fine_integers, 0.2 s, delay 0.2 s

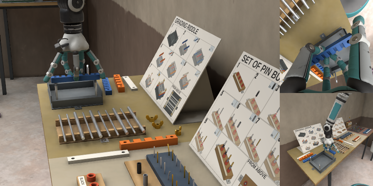R 520 130 109, -1 -3 -100, 11 99 -3, 21, tips 0 -19 146, 100 -32 140, 10 15 145, -10 15 145, -90 -29 145. Base. Camera 173 -1369 578, 34 88 -33, 93 -37 -1
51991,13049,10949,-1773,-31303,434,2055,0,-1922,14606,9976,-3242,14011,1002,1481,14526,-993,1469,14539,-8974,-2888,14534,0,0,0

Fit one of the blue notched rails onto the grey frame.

52036,13014,10141,-1771,-31369,512,599,0,82,13404,10033,-3255,13990,600,-19,13725,-539,-77,13698,-8942,-2871,14550,-1,2,0
